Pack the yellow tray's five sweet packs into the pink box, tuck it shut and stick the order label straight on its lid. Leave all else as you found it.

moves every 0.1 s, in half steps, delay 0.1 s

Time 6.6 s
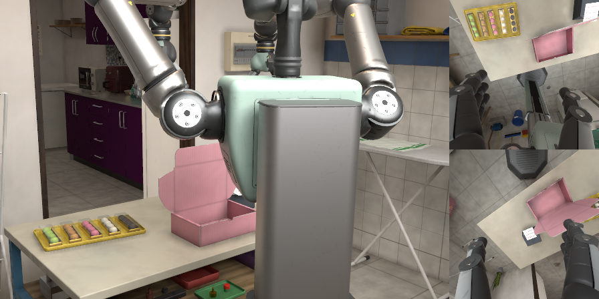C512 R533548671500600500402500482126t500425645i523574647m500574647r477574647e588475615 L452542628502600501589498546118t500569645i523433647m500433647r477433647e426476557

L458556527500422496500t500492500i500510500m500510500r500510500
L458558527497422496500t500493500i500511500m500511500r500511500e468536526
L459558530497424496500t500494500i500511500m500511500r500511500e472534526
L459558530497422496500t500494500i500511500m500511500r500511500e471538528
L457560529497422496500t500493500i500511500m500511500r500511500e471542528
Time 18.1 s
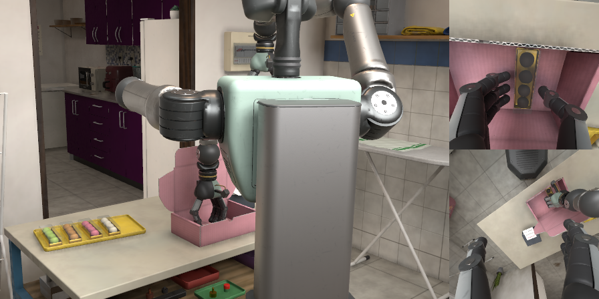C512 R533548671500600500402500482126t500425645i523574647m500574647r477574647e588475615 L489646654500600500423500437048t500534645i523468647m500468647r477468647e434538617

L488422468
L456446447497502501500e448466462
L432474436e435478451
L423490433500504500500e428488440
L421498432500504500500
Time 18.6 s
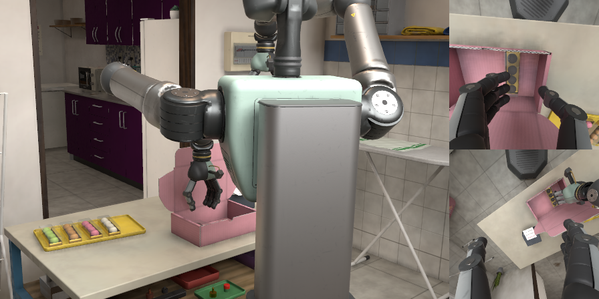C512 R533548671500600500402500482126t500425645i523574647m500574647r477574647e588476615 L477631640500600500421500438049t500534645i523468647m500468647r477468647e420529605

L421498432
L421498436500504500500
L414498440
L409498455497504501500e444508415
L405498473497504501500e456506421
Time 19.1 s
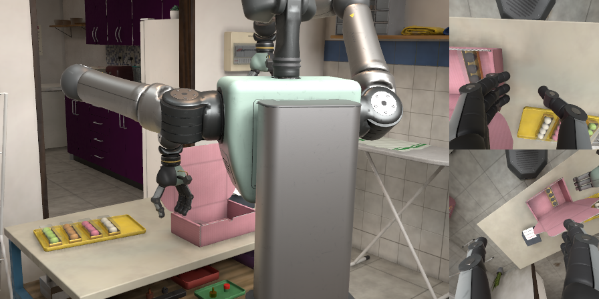C512 R533548671500600500402500482126t500425645i523574647m500574647r477574647e588476615 L456631625500600500420500440049t500534645i523468647m500468647r477468647e401532581

L407498504499504502500e469506440
L409498530499506502500
L420500554
L431500572502504501500
L439498578502504501500
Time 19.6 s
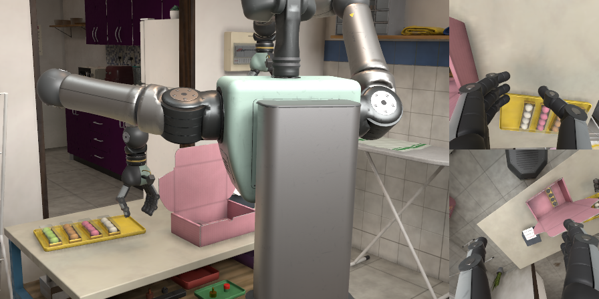C512 R533548671500600500402500482126t500425645i523574647m500574647r477574647e588476615 L429631634500600500417500444049t500534645i523468647m500468647r477468647e397533574

L442498582e525488550
L442500582501504503500
L440502581502504501500
L437512570502502501500
L437524561502502501500
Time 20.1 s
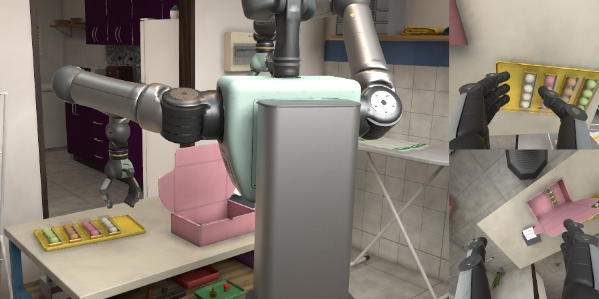C512 R533548671500600500402500482126t500425645i523574647m500574647r477574647e588475615 L411633656500600499415500447049t500534645i523468647m500468647r477468647e404533588

L458538536
L478544515502502501500
L494528503
L501506498
hold
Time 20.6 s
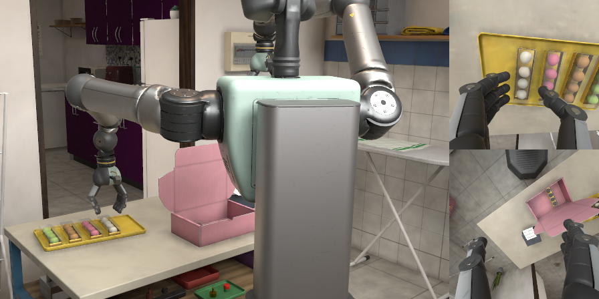C512 R533548671500600500402500482126t500425645i523574647m500574647r477574647e588475615 L404641661500600500414500448049t500534645i523468647m500468647r477468647e407537593

hold
L503512499499502502500
L503528499499504502500
L503536499500504500500
L503534499502504501500
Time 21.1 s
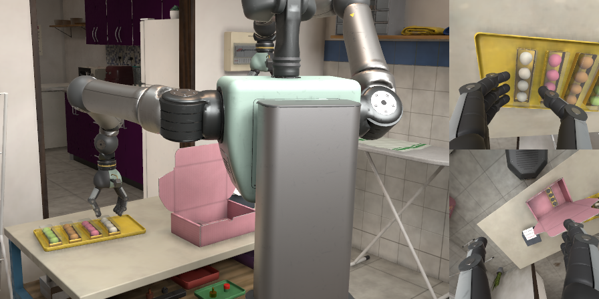C512 R533548671500600500402500482126t500425645i523574647m500574647r477574647e588475615 L404646661500600499413499450049t500534645i523468647m500468647r477468647e408540595

L502528496
L502520496
L502510496
hold
L503498499
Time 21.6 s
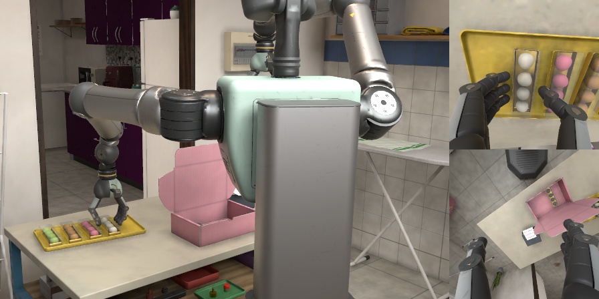C512 R533548671500600500402500482126t500425645i523574647m500574647r477574647e588475615 L404652661499600500413499451049t500534645i523468647m500468647r477468647e409543595

hold
Lt500498500i500502500m500502500r500502500
Lt500495500i500505500m500505500r500505500
Lt500495500
Lt500495500i500505500m500505500r500505500
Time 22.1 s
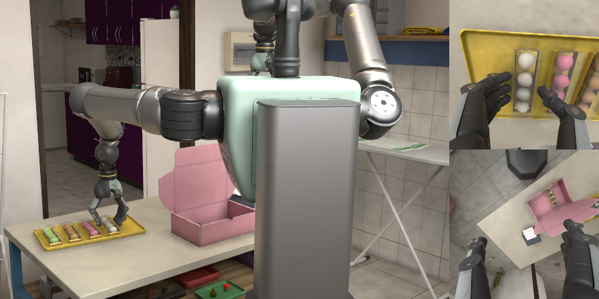C512 R533548671500600500402500482126t500425645i523574647m500574647r477574647e588475615 L404652662499600500413499451041t500530645i523472647m500472647r477472647e409543596

Lt500495500i500505500m500505500r500505500
Lt500499500i500505500m500505500r500505500
Lt500497499i500501500m500501500r500501500
Lt500493498i500501499m500501499r500501499
L502494496t500491498i500501499m500501499r500501499
L502478496i500503499m500503499r500503499
L503456499i500504499m500504499r500504499
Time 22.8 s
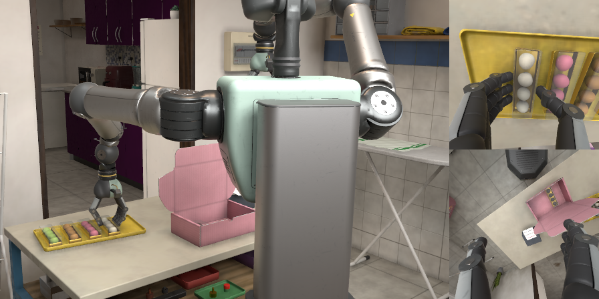C512 R533548671500600500402500482126t500425645i523574647m500574647r477574647e588475615 L404651661499600500413499451038t500528645i523473647m500473647r477473647e408542595

L505428496
L509410487499500497500
L519418460499498497500
L534442434
L547466418500496500500
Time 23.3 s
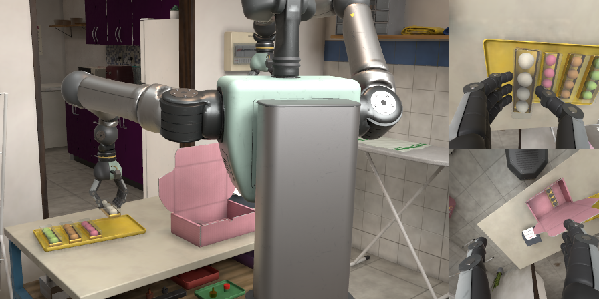C512 R533548671500600500402500482126t500425645i523574647m500574647r477574647e588475615 L408631654500600500413500450037t500528645i523473646m500473646r477473647e402533584

L557486413
L567498416498496499500
L576498423498496499500
L582498433498496499500
L587498436500496500500e498496492
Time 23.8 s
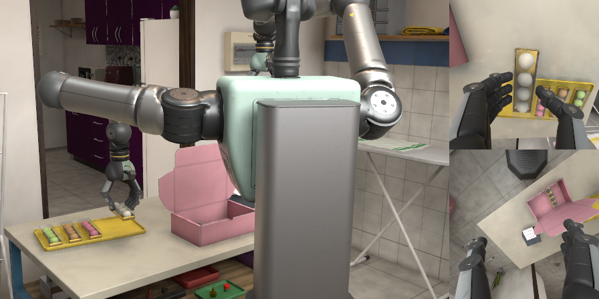C512 R533548671500600500402500482126t500425645i523574647m500574647r477574647e588476615 L425630634500600500415500447037t500528645i523473646m500473646r477473647e396535571

L587496440500496500500
L590496447498496499500
L597498460498496499500
L601498478498496499500
L603498504500496500500
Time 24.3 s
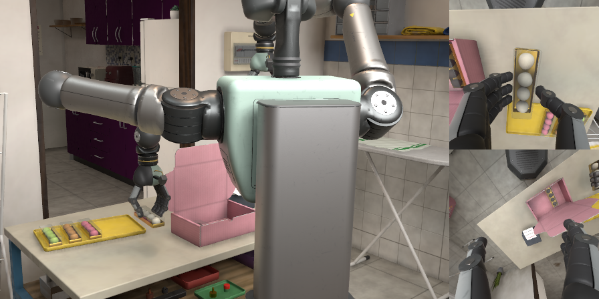C512 R533548671500600500402500482126t500425645i523574647m500574647r477574647e588476615 L452630621500600500417500444037t500528645i523473646m500473646r477473647e399534579

L600500525500494500500e559484596
L596498545e571474596
L587498559500496500500e577474588
L578498565500496500500e577482576
L573498571501496498500e576494566
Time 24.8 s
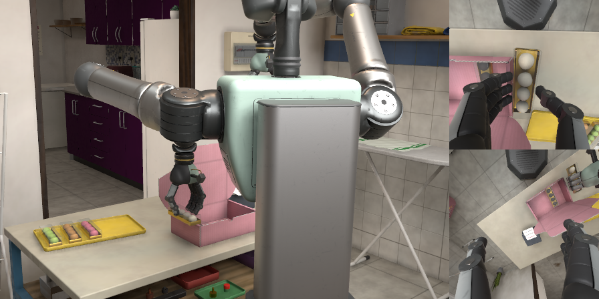C512 R533548671500600500402500482126t500425645i523574647m500574647r477574647e588475615 L477630635500600499420499440037t500528645i523473646m500473646r477473647e418528604

L573498574501496498500e574504561
L570498572500496500500e577506556
L567500569500496500500e576506548
L562498561e569508540
L546498545503498499500e555504528
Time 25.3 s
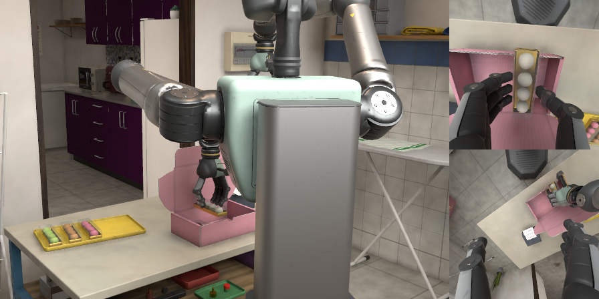C512 R533548671500600500402500482126t500425645i523574647m500574647r477574647e588475615 L494630653500600499422499437037t500528645i523473646m500473646r477473647e439529618

L527498526
L510498510
hold
hold
hold
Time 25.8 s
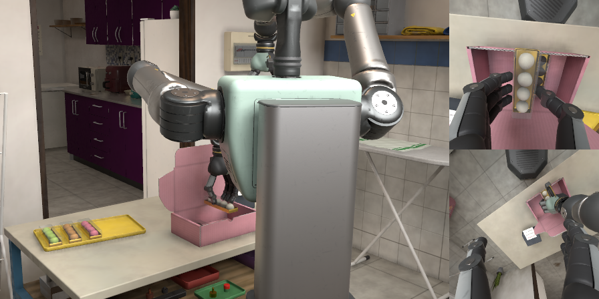C512 R533548671500600500402500482126t500425645i523574647m500574647r477574647e588475615 L499630659500600500422500437037t500528645i523473646m500473646r477473647e443529620

hold
hold
L493508510
L483524518499498502500
L487542516498498504500
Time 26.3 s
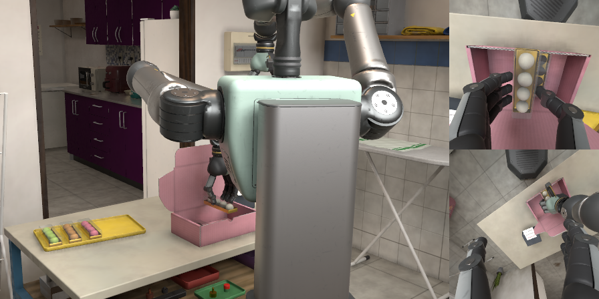C512 R533548671500600500402500482126t500425645i523574647m500574647r477574647e588475615 L497633661500600499423499436037t500528645i523473646m500473646r477473647e443531621

L493556510498500504500
L498564504497500505500
L499560497497500505500
L487540486497500505500
L474516477
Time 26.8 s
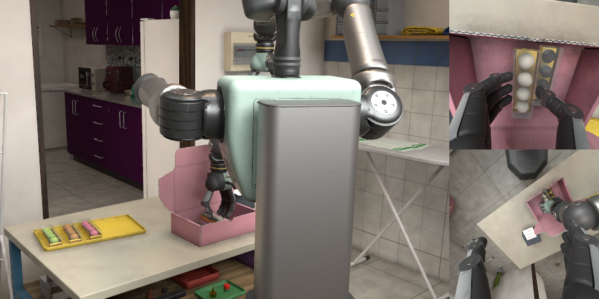C512 R533548671500600500402500482126t500425645i523574647m500574647r477574647e588475615 L495648662496600496423495436037t500528645i523473646m500473646r477473647e448540624

L468502471499500502500
L466498470498500504500e475492491
L470498475e481490492
L480498482
L504498500
